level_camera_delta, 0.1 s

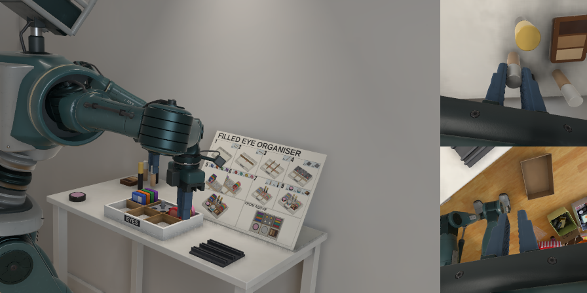R -60 445 1153, 0 100 0, 52 0 -86, 13. L -219 531 1814, 0 100 0, -60 0 80, 19. Base. Camera 604, 2 23 97, 100 -7 0

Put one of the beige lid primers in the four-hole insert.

R500500500 L504483469500500500495
